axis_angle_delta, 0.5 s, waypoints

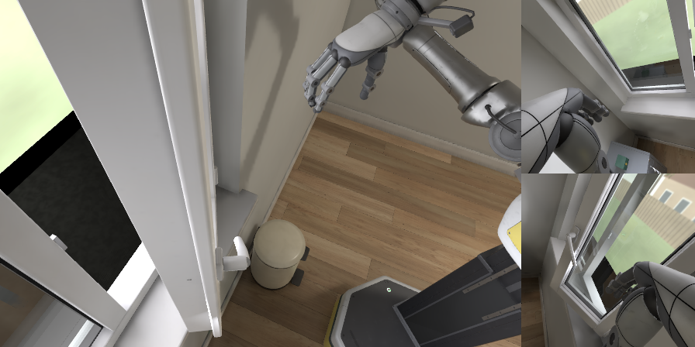R 444 -391 1429, 7 6 -100, 100 -2 6, 92, tips 10 -3 134, 25 105 136, 6 106 135, -11 106 131. L 666 103 1497, 0 0 -100, -100 0 0, 104, tips 9 10 133, 25 -112 135, 6 -113 135, -11 -113 131. Camera 781 -29 1822, -27 -52 -81, -93 37 8

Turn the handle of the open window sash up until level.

right position: 6.6 3.8 -4.1; rotation: 0.66 -0.72 -0.22 20.6; gripper: 5.6; thumb: 0.4 1.9 -0.1; index: 0.0 -1.9 -0.1; middle: 0.0 -2.1 0.0; ring: 0.0 -2.2 0.0
left position: 0.1 0.0 0.0; rotation: -0.91 -0.40 0.11 0.1
